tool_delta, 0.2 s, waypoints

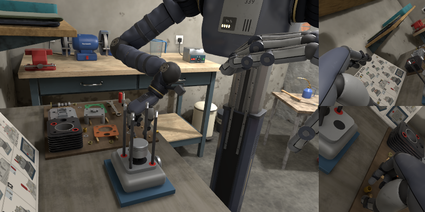R -38 381 717, 0 100 0, -89 0 -45, 12, tips 15 28 124, 15 66 126, 7 43 74, -10 40 66, -22 39 60. L 139 96 279, -51 76 39, 61 65 -47, 96, tips 15 12 123, 21 -106 124, 4 -106 125, -13 -107 122, -28 -104 102. Base. Camera 1286, 3 36 93, 100 -7 0

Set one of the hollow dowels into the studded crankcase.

R499502503500500500501t500500500i500500500m500500500r500500500l500500500 L500500500 B500500500
